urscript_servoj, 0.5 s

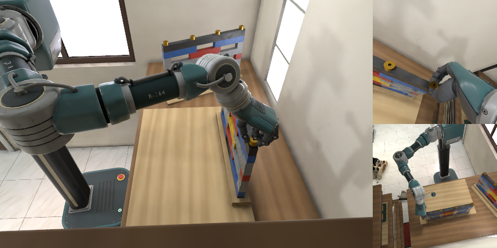R joints 91 66 -89 80 69 -60 35, 640 -429 299, 0 -1 -100, 96 -27 0, 14, tips 15 33 123, 24 61 125, 6 62 125, -10 40 60, -21 40 54. Torso joints 767. Base. Camera 417 -797 743, 11 71 -70, 99 -17 -2
servoj([1.5805, 1.1489, -1.5564, 1.3933, 1.2093, -1.0420, 0.6070])
rq_move(218)
set_thumb([0.015, 0.033, 0.123])
set_index([0.024, 0.061, 0.125])
set_middle([0.006, 0.062, 0.125])
set_ring([-0.010, 0.040, 0.060])
set_little([-0.021, 0.040, 0.054])
set_torso([0.767])
set_base([0.000, 0.000, 0.0000])

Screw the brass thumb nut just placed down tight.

servoj([1.5759, 0.8919, -1.5513, 1.2443, 0.9084, -1.6379, 1.6102])
rq_move(255)
set_thumb([0.017, 0.046, 0.119])
set_index([0.023, 0.055, 0.123])
set_middle([0.005, 0.056, 0.122])
set_ring([-0.010, 0.042, 0.057])
set_little([-0.021, 0.041, 0.051])
set_base([0.000, 0.000, -0.0003])
